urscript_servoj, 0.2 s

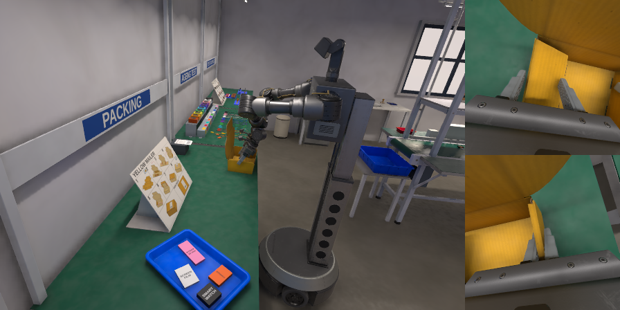R joints 73 28 -114 105 -48 -49 -28, 516 -183 35, 47 3 -88, 6 -100 0, 8. L joints 84 -7 -124 100 -69 -38 23, 481 22 74, 47 3 -88, 6 -100 0, 62. Torso joints 832. Base. Camera 254 1450 774, 17 -89 -42, -97 -23 8
servoj([1.2669, 0.4926, -1.9903, 1.8271, -0.8436, -0.8520, -0.4831]) # right
rq_move(235) # right
servoj([1.4582, -0.1165, -2.1599, 1.7374, -1.2084, -0.6643, 0.4042]) # left
rq_move(111) # left
set_torso([0.832])
set_base([0.000, 0.000, 0.0000])

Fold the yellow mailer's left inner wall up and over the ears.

servoj([1.2668, 0.4951, -1.9899, 1.8286, -0.8416, -0.8498, -0.4843]) # right
rq_move(239) # right
servoj([1.4278, -0.0994, -2.1797, 1.6696, -1.1422, -0.6694, 0.3108]) # left
rq_move(122) # left
set_base([0.000, 0.000, 0.0003])
